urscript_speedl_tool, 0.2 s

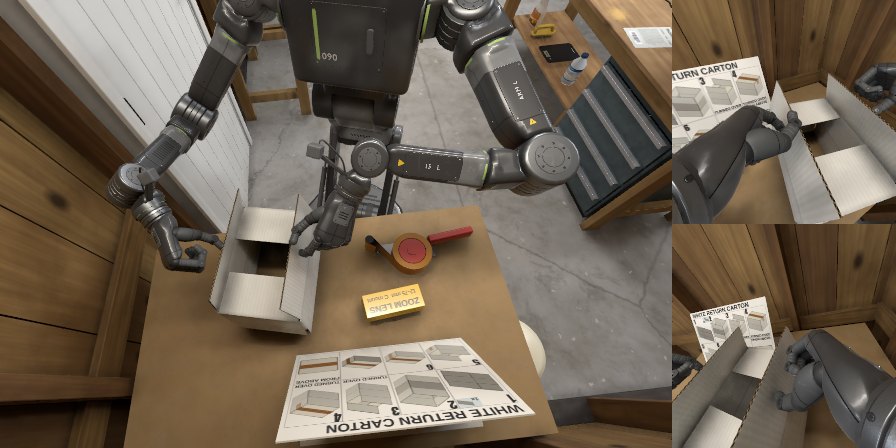R -275 616 236, 79 61 -7, -8 0 -100, 8, tips 5 13 122, 19 35 72, 5 36 72, -10 33 67, -20 34 62. L -91 623 284, -58 81 3, 7 1 100, 0, tips 56 -74 93, 20 -78 125, 6 -35 72, -9 -33 67, -20 -34 62. Base. Camera 874, -4 89 45, 100 4 0

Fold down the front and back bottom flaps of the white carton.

speedl(in_tool([0.026, 0.001, 0.104, 0.02, -0.29, 0.02]), a=5) # right
rq_move(235) # right
set_thumb([0.000, 0.000, 0.000]) # right
set_index([0.000, 0.000, 0.000]) # right
set_middle([0.000, 0.000, 0.000]) # right
set_ring([0.000, 0.000, 0.000]) # right
set_little([0.000, 0.000, 0.000]) # right
speedl(in_tool([0.050, 0.006, 0.092, -0.03, 0.00, 0.00]), a=5) # left
rq_move(254) # left
set_thumb([-0.010, 0.000, 0.005]) # left
set_index([0.000, 0.000, 0.000]) # left
set_middle([0.000, 0.000, 0.000]) # left
set_ring([0.000, 0.000, 0.000]) # left
set_little([0.000, 0.000, 0.000]) # left
set_base([0.000, 0.000, 0.00])
